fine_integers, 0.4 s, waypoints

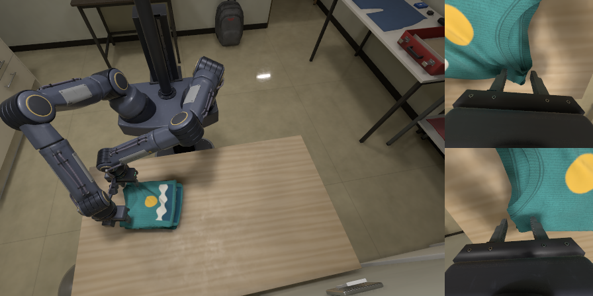R 528 -238 65, 0 0 -100, 18 98 0, 50. L 378 -209 64, 0 0 -100, -18 -98 0, 50. Base. Camera 811 111 969, -51 11 -85, 18 98 1
52802,-23781,6459,2895,31268,54,4953,37757,-20879,6437,-31271,2867,19,4982,0,0,0

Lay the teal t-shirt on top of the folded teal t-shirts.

52991,-22688,6496,2901,31268,59,4959,38021,-19860,6413,-31273,2856,23,4987,-3,5,1
